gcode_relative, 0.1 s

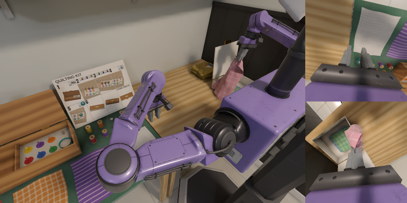R 384 -356 288, 4 12 -99, 38 92 13, 2. L 347 287 180, 0 0 -100, -1 100 0, 29. Base. Camera -65 541 717, 64 -38 -67, -53 -85 -2

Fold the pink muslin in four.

T1 G91 G1 X-0.1 Y-5.6 Z-2.8 A0.4 B-0.3 C0.8 S3.0
